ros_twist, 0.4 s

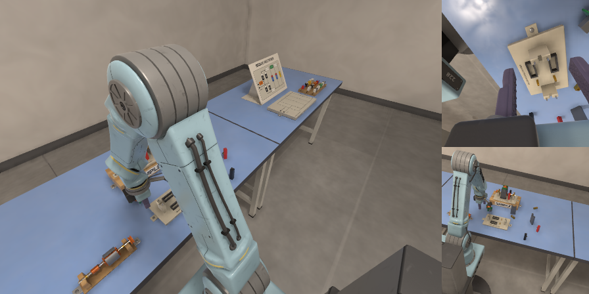R 417 12 909, 0 0 -100, 99 -15 0, 58. Base. Camera -4 121 1457, 50 -57 -65, -75 -66 0

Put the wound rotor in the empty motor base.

twist: {linear: {x: -0.041, y: 0.173, z: -0.074}, angular: {x: 0.00, y: -0.01, z: 0.30}}
gripper: {position: 0.058}
cmd_vel: {linear: {x: 0.000, y: 0.000}, angular: {z: 0.000}}
